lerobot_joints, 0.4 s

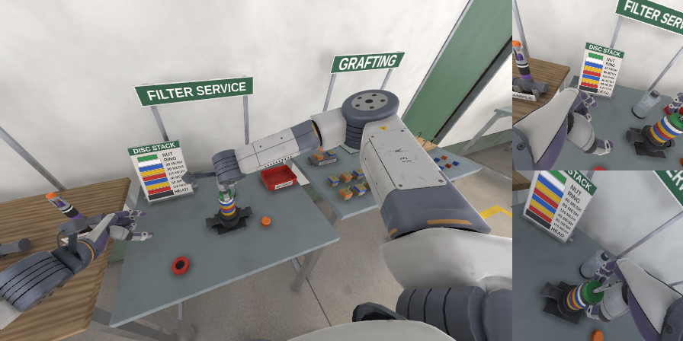R joints 103 27 -114 109 56 -69 97, 559 -65 185, 0 1 -100, 100 -7 0, 49, tips 15 15 124, 24 79 125, 6 79 126, -10 40 66, -21 39 60. L joints 26 70 -43 129 31 -38 105, 509 188 190, 25 -72 -64, -94 -33 0, 50, tips 15 -2 124, 15 -92 125, 6 -43 74, -10 -40 66, -22 -39 59. Torso joints 727. Base. Camera 129 -29 647, 71 -26 -65, -34 -94 0
{"right_j1.pos": 103.3, "right_j2.pos": 27.3, "right_j3.pos": -114.1, "right_j4.pos": 109.2, "right_j5.pos": 56.3, "right_j6.pos": -68.8, "right_j7.pos": 97.2, "right_grip.pos": 51, "right_thumb_x.pos": 15.3, "right_thumb_y.pos": 14.5, "right_thumb_z.pos": 124.5, "right_index_x.pos": 23.6, "right_index_y.pos": 78.7, "right_index_z.pos": 125.4, "right_middle_x.pos": 6.0, "right_middle_y.pos": 78.8, "right_middle_z.pos": 125.5, "right_ring_x.pos": -9.6, "right_ring_y.pos": 40.0, "right_ring_z.pos": 65.9, "right_little_x.pos": -21.1, "right_little_y.pos": 38.8, "right_little_z.pos": 59.7, "left_j1.pos": 25.6, "left_j2.pos": 69.5, "left_j3.pos": -43.1, "left_j4.pos": 128.7, "left_j5.pos": 30.8, "left_j6.pos": -38.4, "left_j7.pos": 105.2, "left_grip.pos": 52, "left_thumb_x.pos": 15.3, "left_thumb_y.pos": -2.4, "left_thumb_z.pos": 124.4, "left_index_x.pos": 15.0, "left_index_y.pos": -91.5, "left_index_z.pos": 124.9, "left_middle_x.pos": 6.0, "left_middle_y.pos": -43.4, "left_middle_z.pos": 74.2, "left_ring_x.pos": -10.1, "left_ring_y.pos": -40.0, "left_ring_z.pos": 66.2, "left_little_x.pos": -21.6, "left_little_y.pos": -38.5, "left_little_z.pos": 59.4, "t1.pos": 726.8, "forward.pos": 0.0, "left.pos": 0.0, "turn_left.pos": 0.0}

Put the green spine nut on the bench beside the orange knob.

{"right_j1.pos": 100.1, "right_j2.pos": 11.9, "right_j3.pos": -111.1, "right_j4.pos": 92.5, "right_j5.pos": 73.7, "right_j6.pos": -97.8, "right_j7.pos": 136.8, "right_grip.pos": 51, "right_thumb_x.pos": 15.3, "right_thumb_y.pos": 14.6, "right_thumb_z.pos": 124.5, "right_index_x.pos": 23.5, "right_index_y.pos": 78.9, "right_index_z.pos": 125.5, "right_middle_x.pos": 5.9, "right_middle_y.pos": 79.3, "right_middle_z.pos": 125.3, "right_ring_x.pos": -9.6, "right_ring_y.pos": 40.0, "right_ring_z.pos": 65.7, "right_little_x.pos": -21.3, "right_little_y.pos": 39.3, "right_little_z.pos": 59.5, "left_j1.pos": 25.3, "left_j2.pos": 69.5, "left_j3.pos": -43.1, "left_j4.pos": 128.6, "left_j5.pos": 30.5, "left_j6.pos": -38.1, "left_j7.pos": 105.3, "left_grip.pos": 52, "left_thumb_x.pos": 15.3, "left_thumb_y.pos": -2.3, "left_thumb_z.pos": 124.4, "left_index_x.pos": 15.4, "left_index_y.pos": -91.5, "left_index_z.pos": 125.1, "left_middle_x.pos": 6.0, "left_middle_y.pos": -43.4, "left_middle_z.pos": 74.9, "left_ring_x.pos": -10.2, "left_ring_y.pos": -40.1, "left_ring_z.pos": 66.5, "left_little_x.pos": -21.3, "left_little_y.pos": -38.5, "left_little_z.pos": 59.4, "t1.pos": 728.4, "forward.pos": 0.0, "left.pos": 0.0, "turn_left.pos": 0.0}
